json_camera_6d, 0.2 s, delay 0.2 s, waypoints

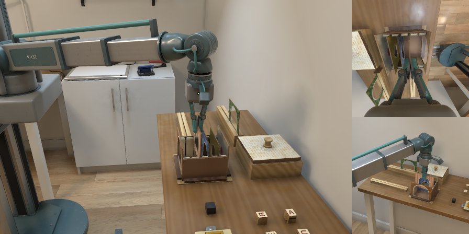R 62 27 810, -1 91 42, -100 3 -9, 2. Base. Camera 501, -1 -91 -41
{"arm": {"position": [0.062, 0.027, 0.810], "rotation": [0.095, 0.414, -0.905, -0.995, 0.031, -0.090], "gripper": 0.002}, "base": [0.000, 0.000, 0.000]}

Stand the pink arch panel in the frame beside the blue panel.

{"arm": {"position": [0.062, 0.063, 0.827], "rotation": [0.096, 0.411, -0.907, -0.995, 0.046, -0.084], "gripper": 0.000}, "base": [-0.001, 0.000, 0.000]}
